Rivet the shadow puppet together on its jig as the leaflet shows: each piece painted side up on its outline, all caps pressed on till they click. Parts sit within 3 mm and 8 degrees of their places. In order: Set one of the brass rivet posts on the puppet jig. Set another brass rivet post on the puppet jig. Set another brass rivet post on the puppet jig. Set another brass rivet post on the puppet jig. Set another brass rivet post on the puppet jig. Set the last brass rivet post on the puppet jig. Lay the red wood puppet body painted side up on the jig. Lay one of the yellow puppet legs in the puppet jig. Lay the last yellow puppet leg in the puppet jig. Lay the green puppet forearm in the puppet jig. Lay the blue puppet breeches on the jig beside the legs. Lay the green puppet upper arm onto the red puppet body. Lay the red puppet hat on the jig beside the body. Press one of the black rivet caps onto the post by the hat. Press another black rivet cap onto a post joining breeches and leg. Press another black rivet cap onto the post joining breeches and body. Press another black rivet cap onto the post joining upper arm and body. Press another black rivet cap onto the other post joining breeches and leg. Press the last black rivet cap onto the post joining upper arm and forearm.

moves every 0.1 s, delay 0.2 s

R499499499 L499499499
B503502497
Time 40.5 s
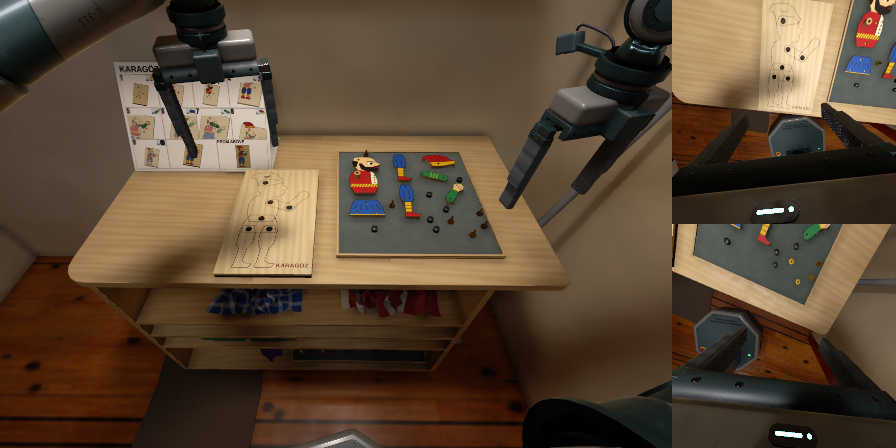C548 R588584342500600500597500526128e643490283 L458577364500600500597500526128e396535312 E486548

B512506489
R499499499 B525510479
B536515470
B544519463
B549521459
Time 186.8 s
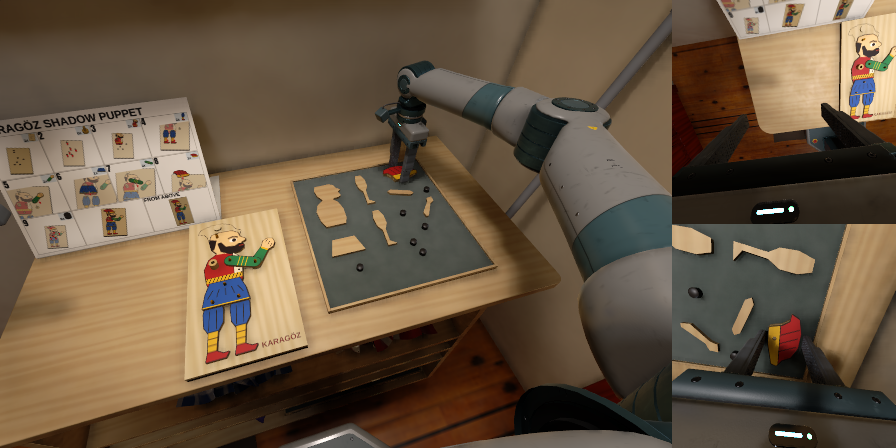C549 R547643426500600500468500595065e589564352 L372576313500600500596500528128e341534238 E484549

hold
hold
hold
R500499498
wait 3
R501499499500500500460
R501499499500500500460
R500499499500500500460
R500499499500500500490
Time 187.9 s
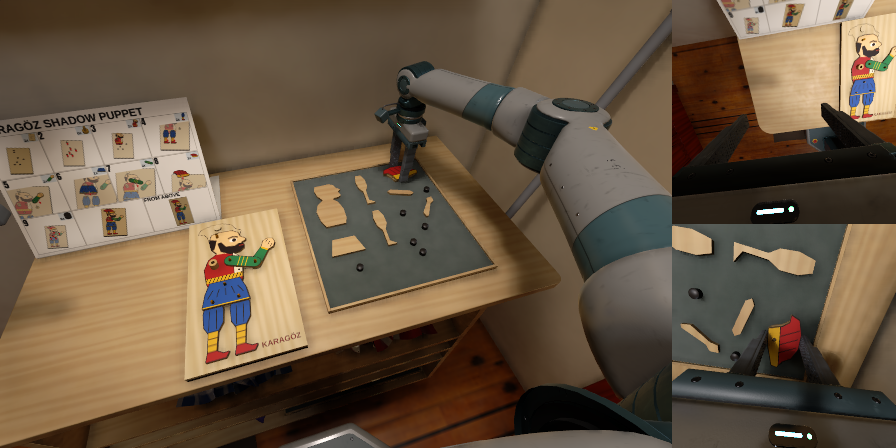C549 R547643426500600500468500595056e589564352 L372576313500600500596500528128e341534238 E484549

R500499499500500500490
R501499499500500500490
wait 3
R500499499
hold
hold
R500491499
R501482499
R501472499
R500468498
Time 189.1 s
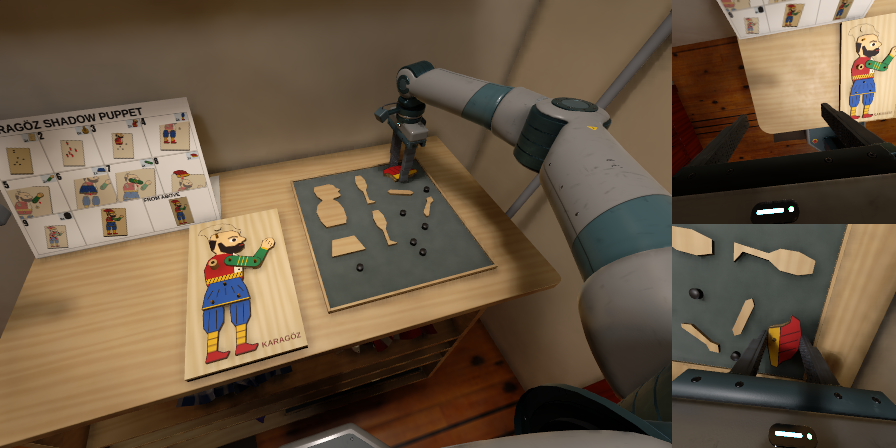C549 R547641426500600500468500595056e589563352 L372576313500600500596500528128e341534238 E484549

R496473496
R488481493
R476489487e492495503
R463494481e489498503
R450497474e485499504
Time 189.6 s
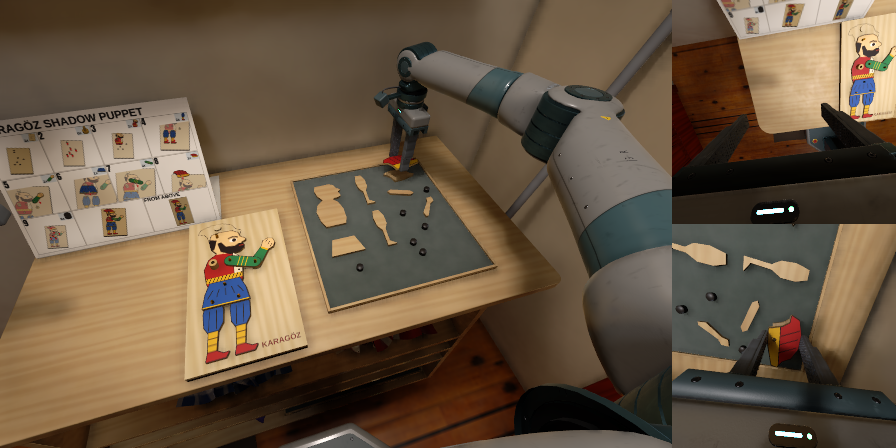C549 R544632424500600500468500595056e590559352 L372576313500600500596500528128e341534238 E484549

R440498470e479502505
R435499467e474503506
R433499466e469503507
R433500465e466503507
R432499465e461504507
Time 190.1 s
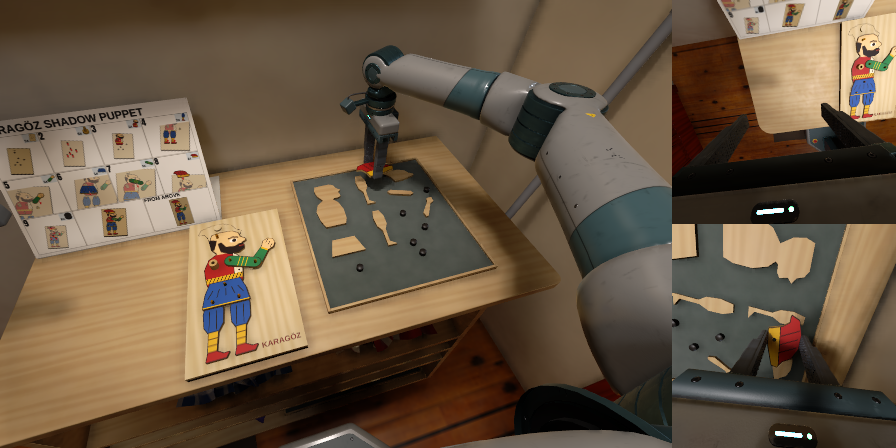C549 R522632413500600500469500595056e583559354 L372576313500600500596500528128e341535238 E484549

R432499465e459503506
R432499466e456503505
R433499466e453504504
R432499466e451504502
R432499466e447502501
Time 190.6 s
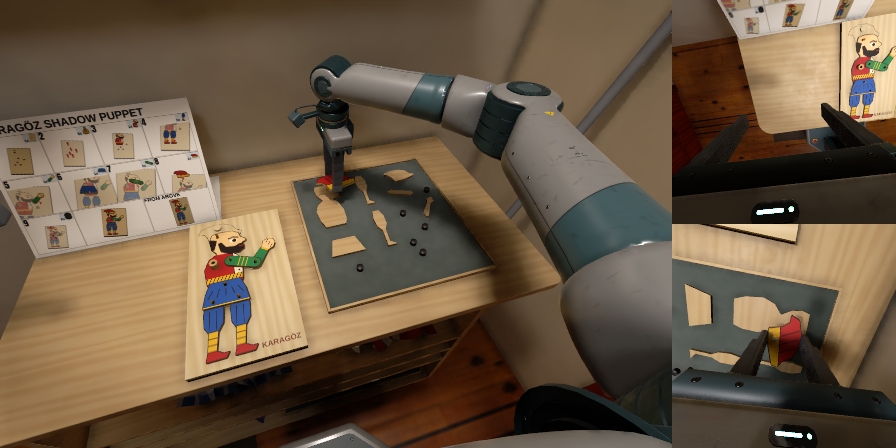C549 R495632400500600500468500595056e568560356 L372576313500600500596500528128e342534238 E484549

R432499466
R433499466
R433499466
R433499465
R433499465501500501500
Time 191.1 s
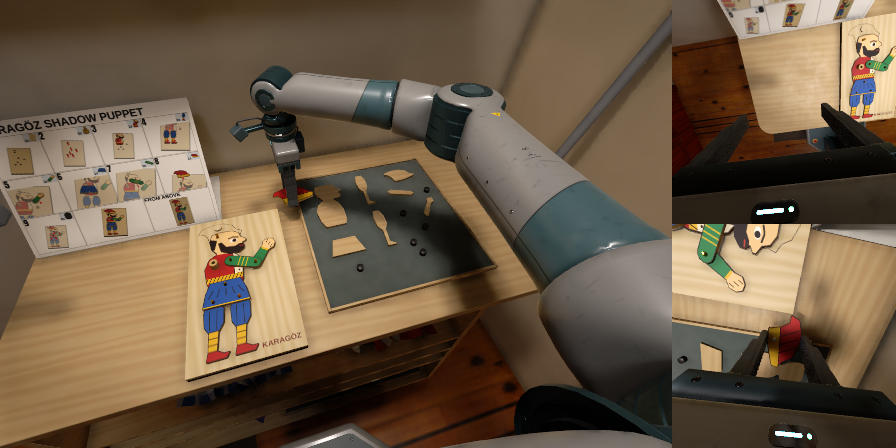C549 R466632385500600500468501595056e548561355 L372576313500600500596500528128e342534238 E484549

R433499465e437500486
R434499466e436498483
R438503468
R444508471
R457512478
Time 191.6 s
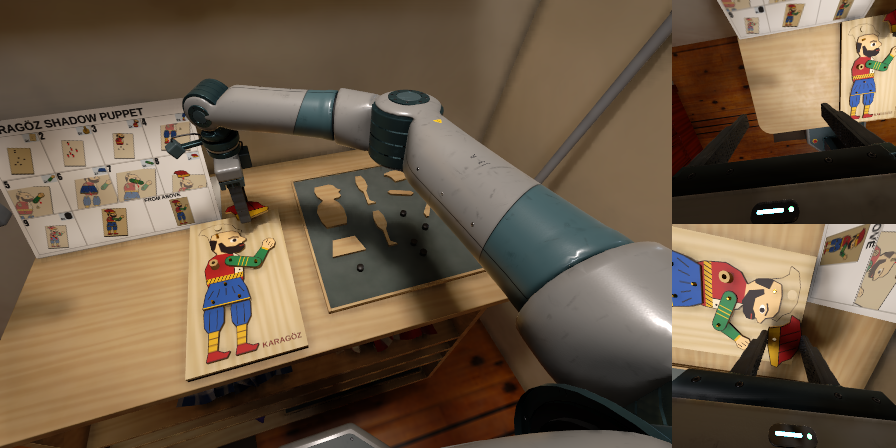C549 R440633372500600500469500595056e524561350 L372576313500600500596500528128e342534239 E484549

R470512484
R484509491
hold
hold
hold
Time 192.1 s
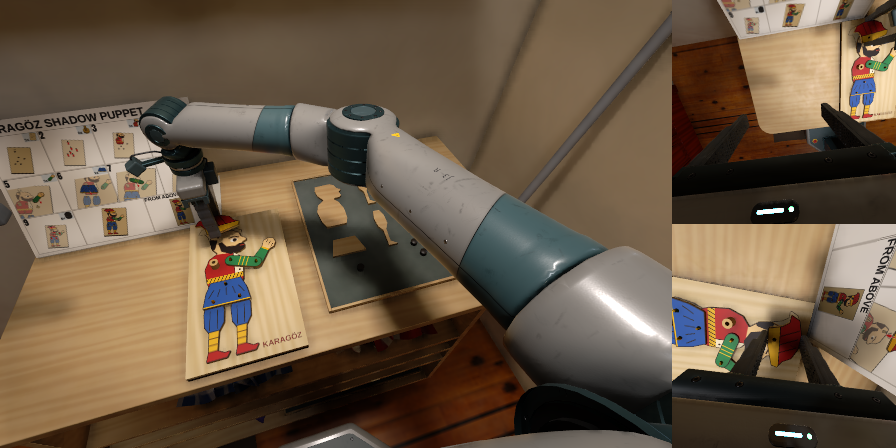C549 R430637368500600500469500595056e513563345 L372576313500600500596500528128e342534239 E484549

hold
R501501499500501500500
R501503499
R502504499
R502504499
R502504499
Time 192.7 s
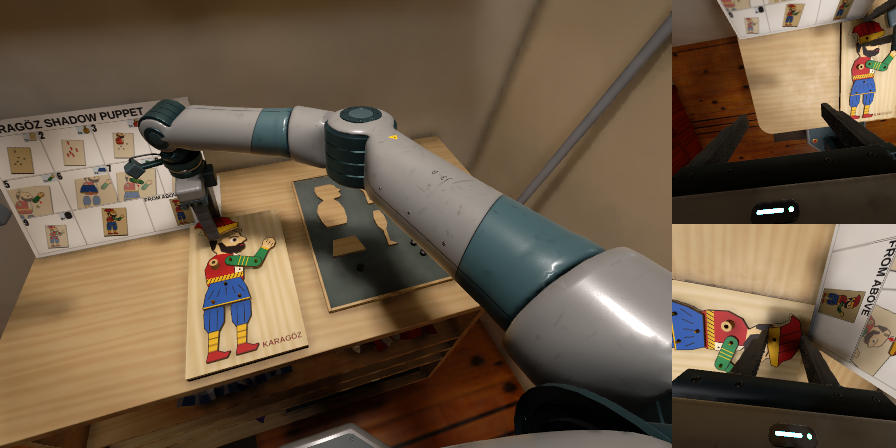C549 R430638367500600500469500595056e512564344 L372576313500600500596500528128e342534239 E484549

R501504499
R501505499
R501505499
R501506499
R501506500
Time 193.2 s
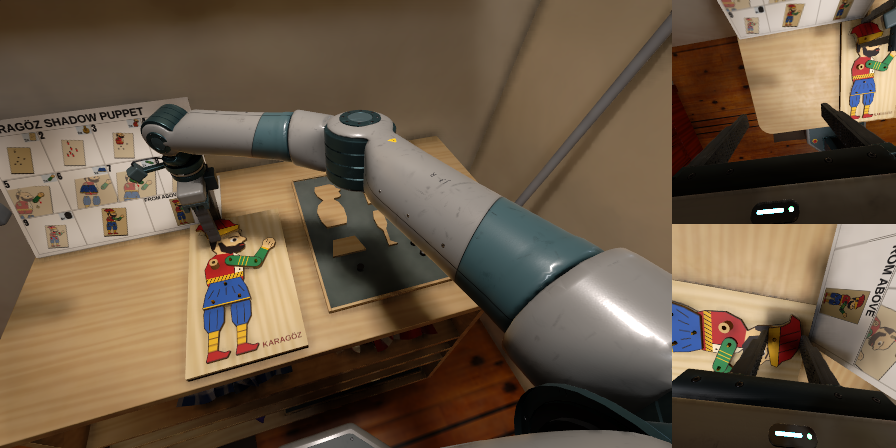C549 R430640367500600500469500595056e512565344 L372576313500600500596500528128e342534239 E484549

R501505500
hold
R502500499
hold
hold
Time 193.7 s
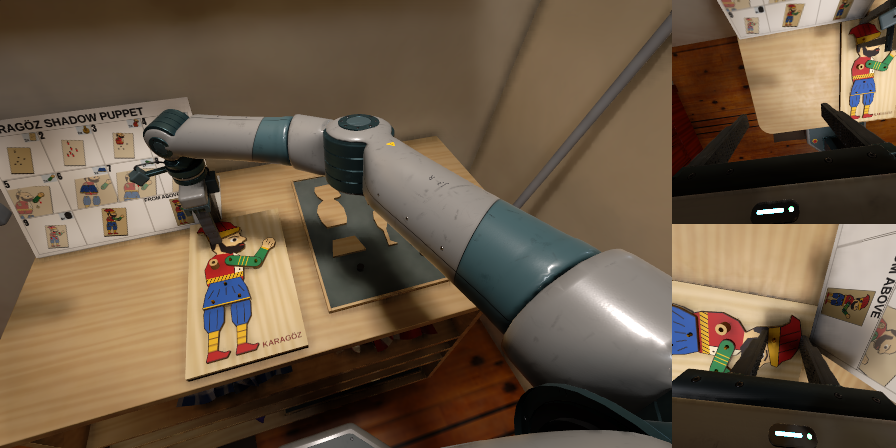C549 R430642368500600501469499595056e512566344 L372576313500600500596500528128e342534239 E484549

hold
R502500499499501500514
R502500499499501500509
R501498499
R501492499500500500500
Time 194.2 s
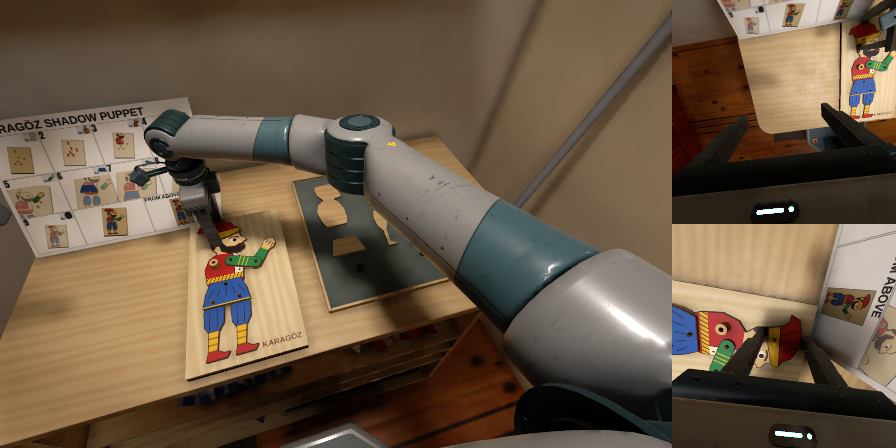C549 R430642367500600500470500595068e512567344 L372576314500600500596500528128e342534239 E484549

R501485499
R501478499
R501476500
R501481499
hold
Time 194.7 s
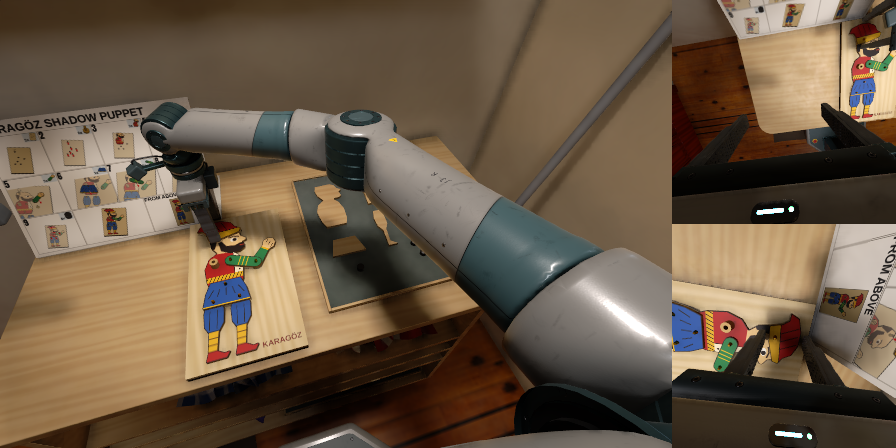C549 R430637368500600500470500595065e513564344 L372576313500600500596500528128e342534239 E484549

hold
hold
hold
hold
R507497498500500500460
R514495496500500500460e513496506
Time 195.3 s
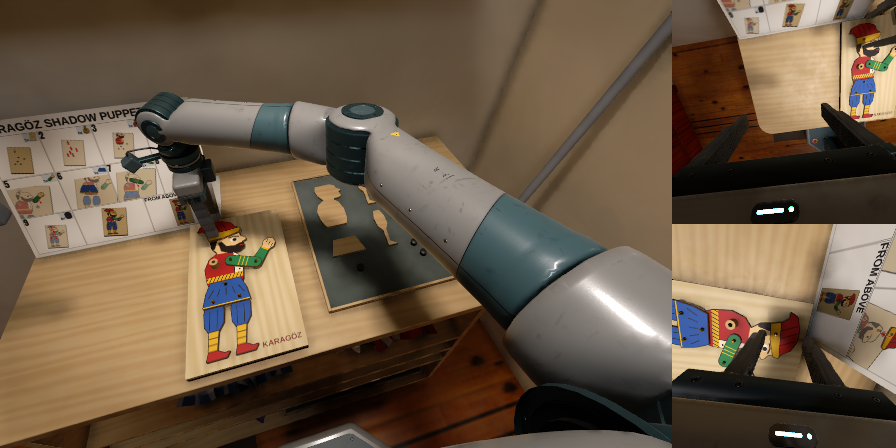C549 R430634367500600500470500595065e513563345 L372576313500600500596500528128e342534239 E484549

R528494492500500500460
R541493488500500500489
R554495485
R562496483
R567497481
